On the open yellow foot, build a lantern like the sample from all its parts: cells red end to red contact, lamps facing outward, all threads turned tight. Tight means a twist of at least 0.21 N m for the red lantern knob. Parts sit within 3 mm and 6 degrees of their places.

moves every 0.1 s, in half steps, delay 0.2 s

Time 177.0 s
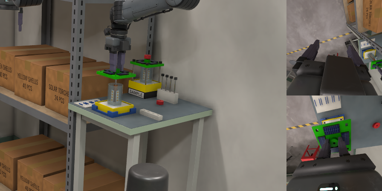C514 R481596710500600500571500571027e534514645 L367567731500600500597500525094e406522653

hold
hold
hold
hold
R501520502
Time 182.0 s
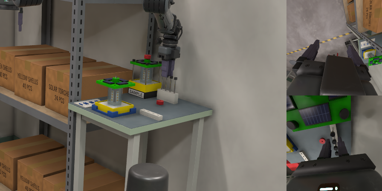C514 R535610768500600500571500571020e515523686 L367567731500600500597500525094e406522653

hold
hold
R500474500
R500450500
R500440500
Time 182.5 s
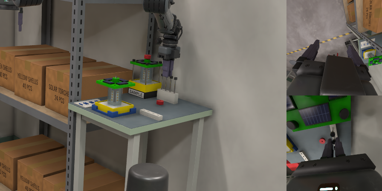C514 R535609768500600500571500571012e515523686 L367567731500600500597500525094e406522653

R496436497
R481428485
R463422469500498500500
R444430454500488500500
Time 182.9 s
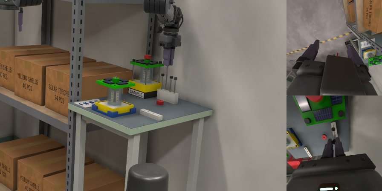C514 R534595767500600500571500571012e515523681 L367567731500600500597500525094e406522653

R435442443500474500500
R428454439498458501500
R425462436498446501500e506488435
R421470434498440501500e509486436
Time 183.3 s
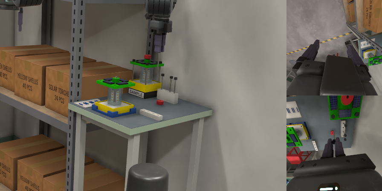C514 R521580757500600501560499580012e516522668 L367567731500600500597500525094e406522653

R419478433500436500500e517484443
R419482433500432500500e525484450
R418484431498430501500e530486461
R418490431498430501500
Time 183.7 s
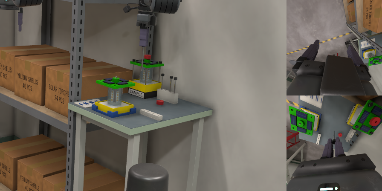C514 R504574742501600501518499598012e520519654 L367567731500600500597500525094e406522653

R418494431498430501500
R418500431498430501500
R416506432501432502500
R417514433501440502500
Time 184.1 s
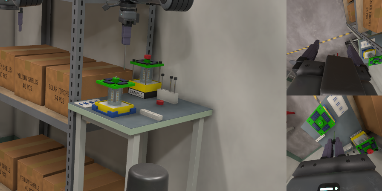C514 R486571727501600500465500594012e530516649 L367567731500600500597500525094e406522653

R423524437498450501500
R444534454498470501500
R469538473
R488526488
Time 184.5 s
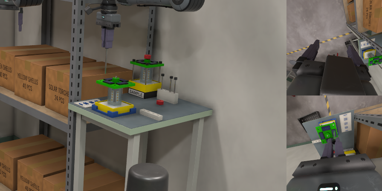C514 R469575713500600501430500572012e539517656 L367567731500600500597500525094e406522653

hold
R500502500
hold
hold
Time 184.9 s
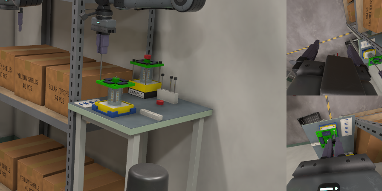C514 R466579710500600500429500571012e540517660 L367567731500600500597500525094e406522653

hold
R500502500
R502504499
R502508499
R500512500
R500510500
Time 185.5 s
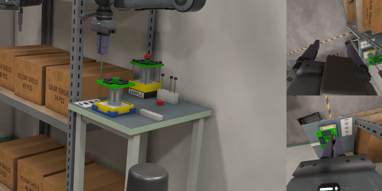C514 R466580710500600500429500571012e540517660 L367567731500600500597500525094e406522653

hold
hold
hold
R500524500
R500550500
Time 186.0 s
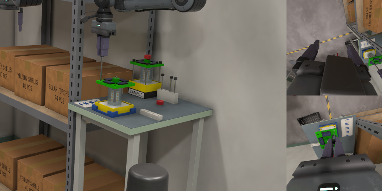C514 R466582710500600500429500570012e541517660 L367567731500600500597500525094e406522653

R500568500
R500574500
R500562500
R500546500e499502525
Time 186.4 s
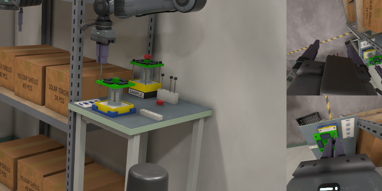C514 R466591710500600500429500571012e542518664 L367567731500600500597500525094e406522653

R500532500
R501522502
R499512498
hold
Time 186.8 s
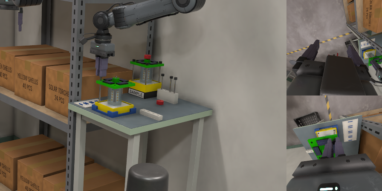C514 R466603710500600501429500571012e542518670 L367567731500600500597500525094e406522653

hold
R500504500
R500510500500500500510
R500508500500500500506
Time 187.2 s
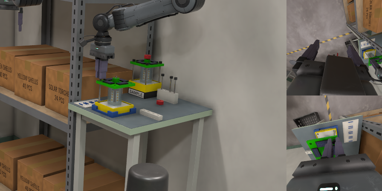C514 R466604710500600500429500571012e541519670 L367567731500600500597500525094e406522653

hold
hold
hold
hold
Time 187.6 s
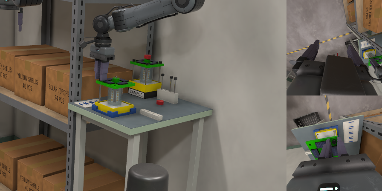C514 R466606710500600500429500571022e541519671 L367567731500600500597500525094e406522653

hold
hold
R504468503500506500500
R508436507500514500506
R520422519500524500500
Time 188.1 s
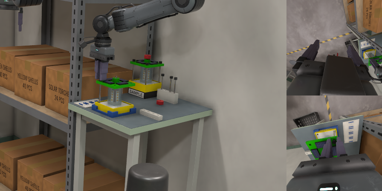C514 R466606710500600500429500571018e541519671 L367567731500600500597500525094e406522653

R533418535500534500500
R548426548499540498500
R558438556499542498500
R566452564500544500500
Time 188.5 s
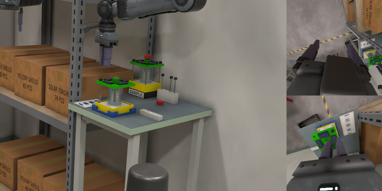C514 R471589715499600500443499582018e541517660 L367567731500600500597500525094e406522653

R571464568500544500500
R575474573499544498500
R575482573501544497500
R574490575502546499500
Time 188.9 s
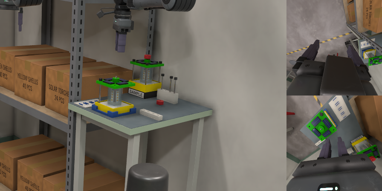C514 R485578728499600500472500596024e530517650 L367567731500600500597500525094e406522653

R576498575500546500500
R574506575500544500500
R573514574501544497500
R572524572501544497500
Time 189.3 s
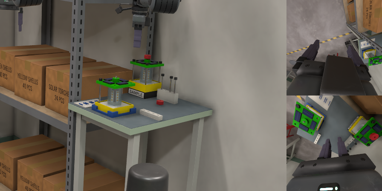C514 R501576744499600500506500600024e519520656 L367567731500600500597500525094e406522653

R571532570500544500500
R566544568500544500500
R561556562502544499500
R551570551502540499500
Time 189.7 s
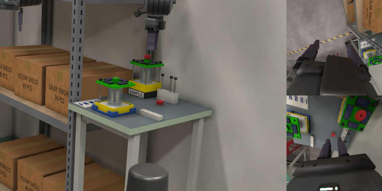C514 R517581760499600499539501592024e515522670 L367567731500600500597500525094e406522653

R539580539501536497500e508500554
R523572524501526497500e507498539
R511556510502516499500e501498521
R504530503
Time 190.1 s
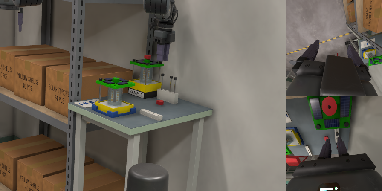C514 R529595772500600499566501575024e516523684 L367567731500600500597500525094e406522653

R500510500
hold
R497500499500500500500
hold
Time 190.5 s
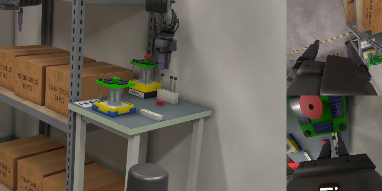C514 R530603773500600500571500571024e516522687 L367567731500600500597500525094e406522653

R500500500
R500508500
R500524500
R500530500
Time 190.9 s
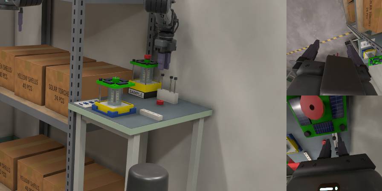C514 R530603773500600500571500570024e516522687 L367567731500600500597500525094e406522653

R500528500
R500520500
hold
hold
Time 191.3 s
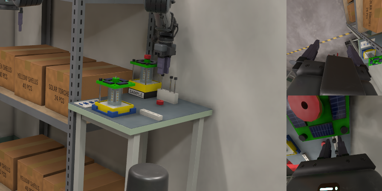C514 R530609773500600500571500571024e516522689 L367567731500600500597500525094e406522653

R500500500500500500476
hold
hold
hold
hold
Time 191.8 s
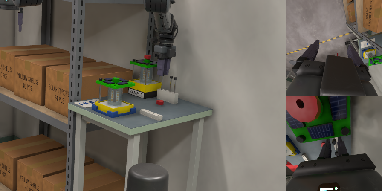C514 R530610773500600500571500570024e516522689 L367567731500600500597500525094e406522653

hold
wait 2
R500474500
R500450500
R499440498
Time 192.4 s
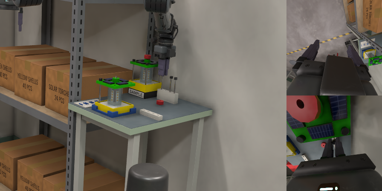C514 R530610773500600500571500571012e516522689 L367567731500600500597500525094e406522653

R496434495
R479428479
R461424461500494500500
R444434445498470501500
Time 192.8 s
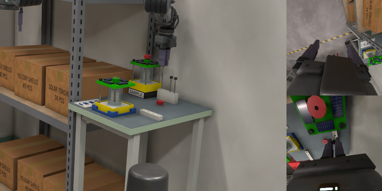C514 R530597772500600500571500570012e515523685 L367567731500600500597500525094e406522653

R434446436498444501500
R429456430500428500500
R427462426500420500500
R425470427498414501500e501488437
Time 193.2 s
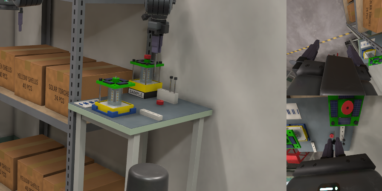C514 R518582761500600500553500585012e516523671 L367567731500600500597500525094e406522653

R423476428498410501500e502486444
R422482425498408501500e511486448
R423490424500408500500e520486455
R424502425500414500500
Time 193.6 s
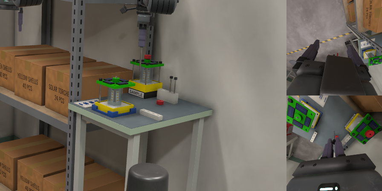C514 R502575745500600501492499600012e518520656 L367567731500600500597500525094e406522653

R427514431498426501500
R447528450498456501500
R471536472
R488526488
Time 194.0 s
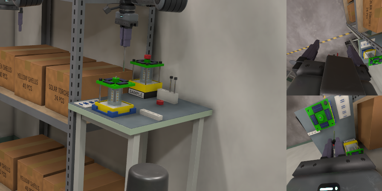C514 R485574729501600501434500575012e526517650 L367567731500600500597500525094e406522653

hold
hold
R500500500500498500500
hold
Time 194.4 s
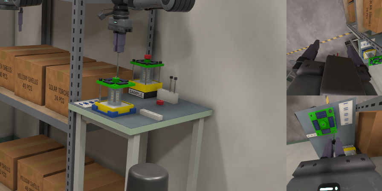C514 R481579725500600500430500571012e531517651 L367567731500600500597500525094e406522653

hold
R500502500
R500506500
R500510500
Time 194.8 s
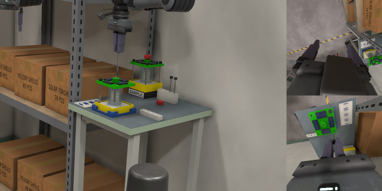C514 R481579725500600500429500571012e531517651 L367567731500600500597500525094e406522653

R500512500
R500508500
hold
hold
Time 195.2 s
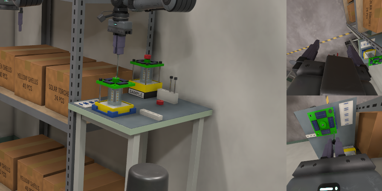C514 R481582725500600500429500571012e532517652 L367567731500600500597500525094e406522653

R500524500
R500552500
R500568500
R500572500
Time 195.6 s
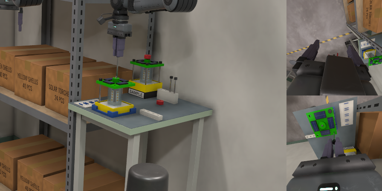C514 R481585725500600500429500571012e533517653 L367567731500600500597500525094e406522653

R500562500
R500548500
R499534498
R500522500
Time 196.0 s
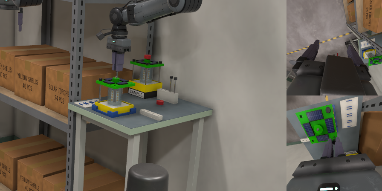C514 R481600725500600500429500571012e537518660 L367567731500600500597500525094e406522653

R500510500
R500502500
hold
hold
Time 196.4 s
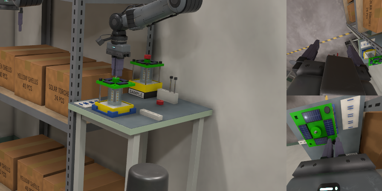C514 R481604725500600500429500571012e538519662 L367567731500600500597500525094e406522653

R500506500
R500510500500500500510
R500506500500500500506
hold
hold
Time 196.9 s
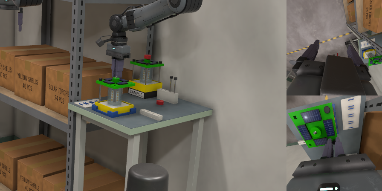C514 R481605725500600500429500571012e538519663 L367567731500600500597500525094e406522653

hold
hold
hold
hold
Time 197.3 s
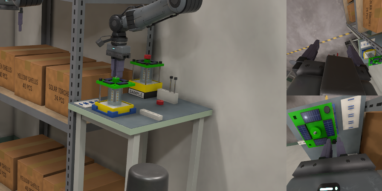C514 R481605725500600500429500571018e538519663 L367567731500600500597500525094e406522653

R503468501500508500500
R510434506500518500506
R530424517500532500500
R554428529500546500500
